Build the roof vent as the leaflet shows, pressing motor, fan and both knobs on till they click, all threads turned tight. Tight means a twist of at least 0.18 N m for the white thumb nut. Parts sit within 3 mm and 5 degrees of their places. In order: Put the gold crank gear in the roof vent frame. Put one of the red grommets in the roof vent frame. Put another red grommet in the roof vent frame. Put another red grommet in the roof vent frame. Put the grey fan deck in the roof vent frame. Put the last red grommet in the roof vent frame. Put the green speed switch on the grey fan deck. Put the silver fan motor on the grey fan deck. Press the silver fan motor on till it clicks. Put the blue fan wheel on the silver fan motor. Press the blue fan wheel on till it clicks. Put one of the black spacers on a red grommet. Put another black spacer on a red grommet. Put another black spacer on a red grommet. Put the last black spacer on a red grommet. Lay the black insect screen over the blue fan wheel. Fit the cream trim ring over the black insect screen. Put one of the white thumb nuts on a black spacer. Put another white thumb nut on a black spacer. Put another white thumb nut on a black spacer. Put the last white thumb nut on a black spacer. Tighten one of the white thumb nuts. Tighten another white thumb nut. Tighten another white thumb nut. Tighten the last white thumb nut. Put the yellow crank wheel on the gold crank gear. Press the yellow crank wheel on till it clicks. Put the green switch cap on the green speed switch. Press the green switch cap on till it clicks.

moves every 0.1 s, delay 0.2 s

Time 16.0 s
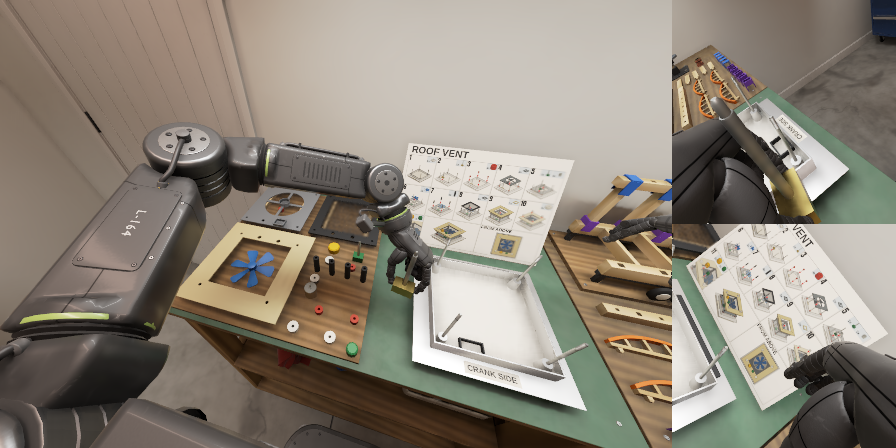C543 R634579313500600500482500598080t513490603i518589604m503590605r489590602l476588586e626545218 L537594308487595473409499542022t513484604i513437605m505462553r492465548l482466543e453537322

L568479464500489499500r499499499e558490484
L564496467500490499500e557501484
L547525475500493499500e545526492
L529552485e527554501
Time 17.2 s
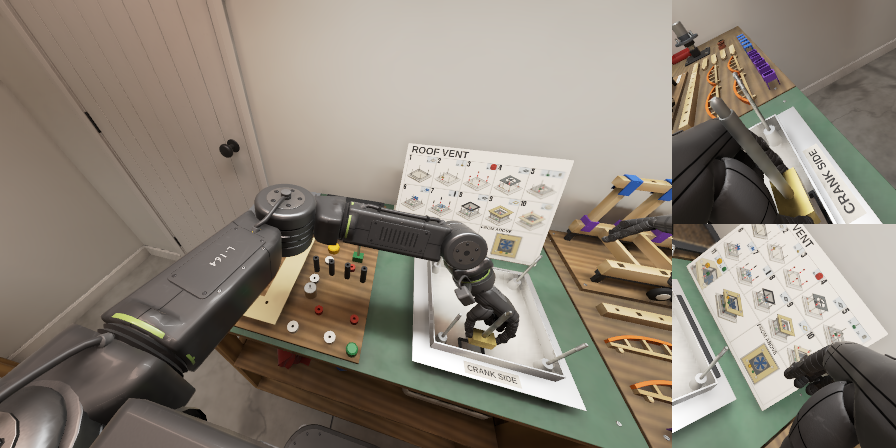C543 R633579313500600500482500598080t513490603i518589604m503590605r489590602l476588586e626545218 L569614293491595471404499527022t513484604i513437605m505462553r491464547l482465543e477562318

hold
hold
hold
hold
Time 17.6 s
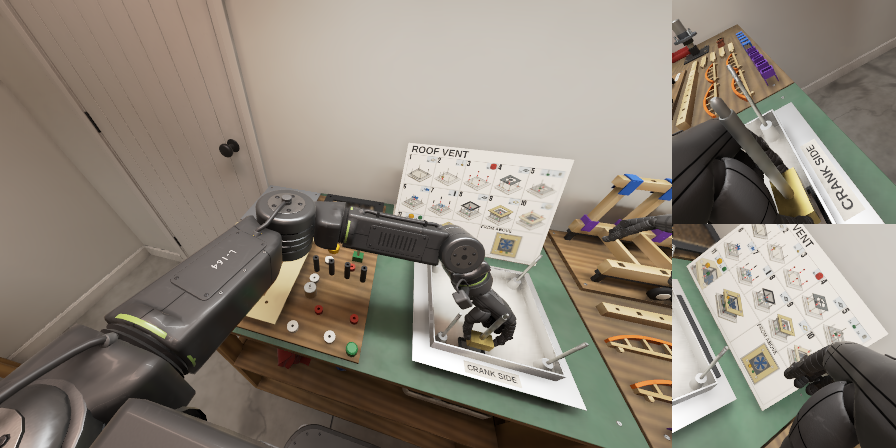C543 R633579313500600500482500598080t513490603i518589604m503590605r489590602l476588586e626544218 L569615293491595471404499526022t513484604i513437605m505462553r491464547l482465543e477564318

hold
L498499499501499499500
L497499498
L497500498
L497503499
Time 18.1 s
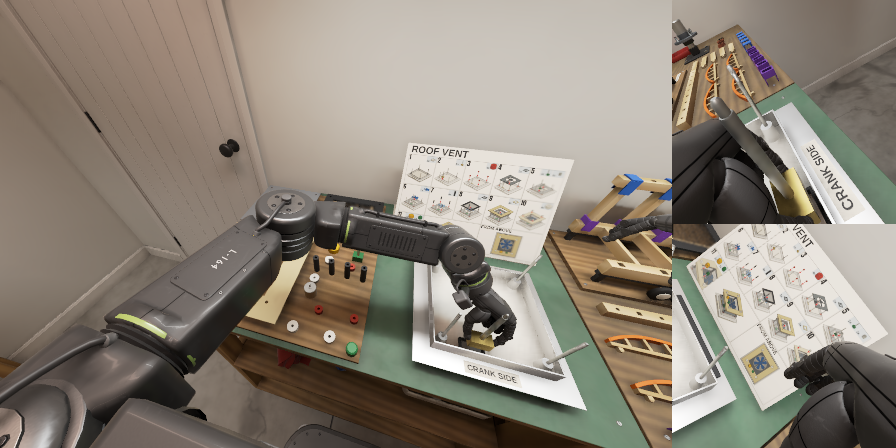C543 R633579313500600500482500598080t513490603i518589604m503590605r489590602l476588586e625544218 L568615292492596472403500526022t513484604i513437605m505462553r491464547l482465543e476564318

L498505499
L499507500
L499507500
L499507499
